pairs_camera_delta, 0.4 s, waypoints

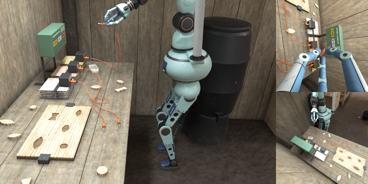R -176 -407 1507, -77 63 -9, -64 -73 24, 15, tips 0 -12 151, 16 9 147, -13 10 149. Base. Camera 1529, 3 -88 -47

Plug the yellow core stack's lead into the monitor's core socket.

position x=-10 y=-35 z=-27 rotation rx=-4.8 ry=+1.5 rz=+4.6 grip=-15 thumb thumb_x=+0 thumb_y=+6 thumb_z=-2 index index_x=+0 index_y=+1 index_z=+0 middle middle_x=+3 middle_y=-7 middle_z=-3 | base forward=+0 left=+0 turn_left=+0.0
